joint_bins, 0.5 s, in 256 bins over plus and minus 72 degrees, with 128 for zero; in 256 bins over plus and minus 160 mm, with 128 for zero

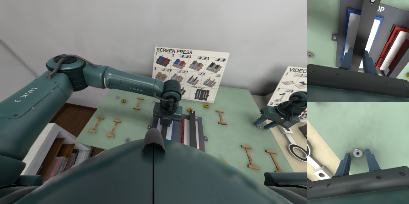R joints 90 84 -118 80 -85 63 -158, 364 -582 21, 0 -1 -100, 45 89 -1, 37. L joints 86 5 -101 101 -96 80 85, 343 -57 83, 0 0 -100, -21 -98 0, 25. Torso joints 379. Base. Head 0 50. Camera 106 0 523, 64 0 -77, 0 -100 0

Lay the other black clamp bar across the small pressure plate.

126 127 127 126 130 126 126 87 126 128 126 127 126 127 128 46 128 128 128 128 128 128
